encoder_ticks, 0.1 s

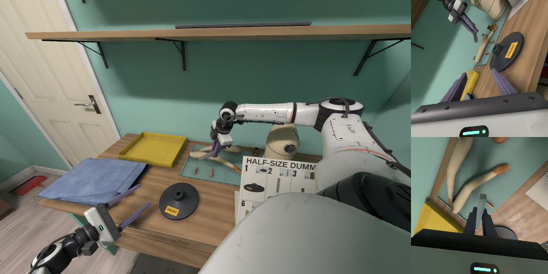R joints 107 83 -115 102 -98 68 139, 463 -486 144, 27 -5 -96, -84 48 -26, 16. L joints 47 12 -69 54 -33 41 -159, 549 -133 85, 16 -98 -15, -61 2 -79, 75. Torso joints 384. Base. Head -47 33. Camera 131 -65 593, 57 -61 -55, -73 -68 0
3267,2995,737,3206,937,2817,3633,16,2583,2185,1263,2658,1669,2512,239,75,384,0,0,2048,1514,2427

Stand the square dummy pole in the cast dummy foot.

3284,2974,749,3253,877,2886,3632,0,2583,2186,1263,2659,1669,2512,239,75,384,0,0,2048,1514,2427
